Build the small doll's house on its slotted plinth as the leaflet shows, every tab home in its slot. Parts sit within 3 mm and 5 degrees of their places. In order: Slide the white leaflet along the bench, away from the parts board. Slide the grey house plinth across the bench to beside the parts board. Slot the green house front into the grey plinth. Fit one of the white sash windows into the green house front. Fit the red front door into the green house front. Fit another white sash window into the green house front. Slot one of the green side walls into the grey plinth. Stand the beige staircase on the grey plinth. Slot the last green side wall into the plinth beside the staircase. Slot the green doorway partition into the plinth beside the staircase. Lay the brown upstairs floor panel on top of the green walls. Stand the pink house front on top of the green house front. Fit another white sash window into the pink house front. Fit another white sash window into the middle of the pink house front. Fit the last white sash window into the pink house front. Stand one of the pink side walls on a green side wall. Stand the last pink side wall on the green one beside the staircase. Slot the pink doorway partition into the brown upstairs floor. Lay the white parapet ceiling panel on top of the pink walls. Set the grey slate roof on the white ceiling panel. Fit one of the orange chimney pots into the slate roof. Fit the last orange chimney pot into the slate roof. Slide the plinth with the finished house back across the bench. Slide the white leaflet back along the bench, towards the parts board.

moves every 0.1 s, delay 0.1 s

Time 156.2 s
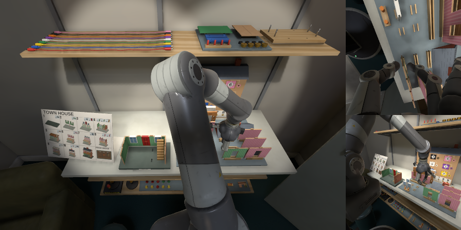C544 R576682384502600508521492597017t500479676i530625657m500519678r470625657e510551337

R542506500501484500500
R534505500500487499500
R524504500500491499500
R512502500
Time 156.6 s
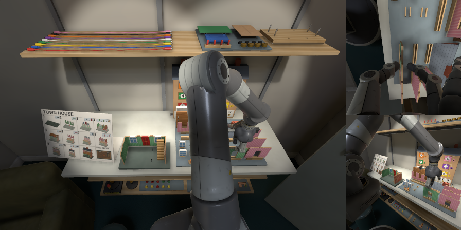C544 R590684384500600508502492600017t500479676i530625657m500519678r470625657e521553342

R503500500500499500500
hold
hold
R500500500
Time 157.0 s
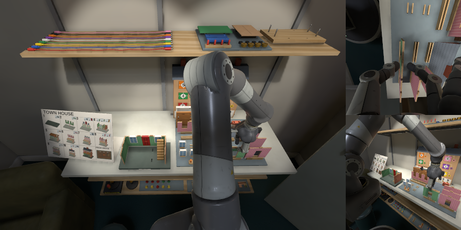C544 R592685384500600508499492600017t500479676i530625657m500519678r470625657e525554343

hold
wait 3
R500509500501500500500
R500518500
R500520500
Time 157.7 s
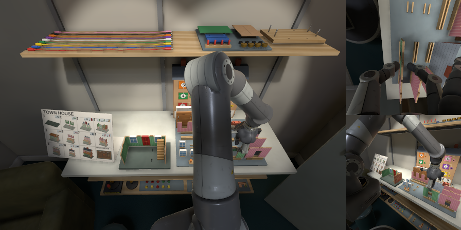C544 R592689384500600509499491600017t500479676i530625657m500519678r470625657e526555344

R501516500
R500509500
hold
hold
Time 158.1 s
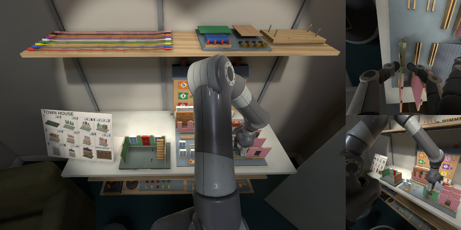C544 R593693384500600509499491600017t500479676i530625657m500519678r470625657e527557346

Rt500504500m500496500
Rt500505500
Rm500496500
Rt500505500m500495500
Rt500505500
